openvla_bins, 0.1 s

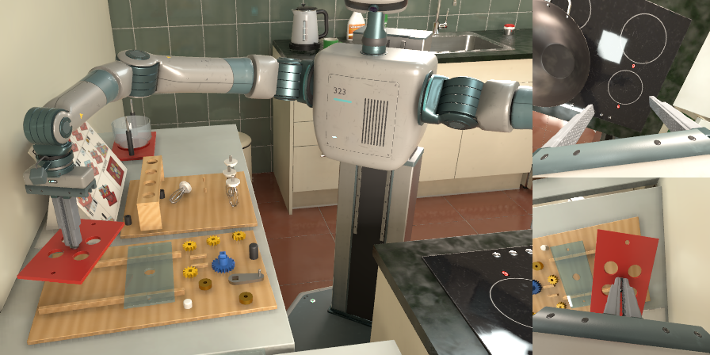R -415 131 1098, 1 89 46, -99 -6 13, 5. L 526 61 919, 1 89 46, -80 28 -53, 128. Base. Camera 743, -1 -89 -46

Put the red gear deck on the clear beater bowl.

129 118 128 128 141 135 0 128 128 128 128 128 128 255 128 128 128
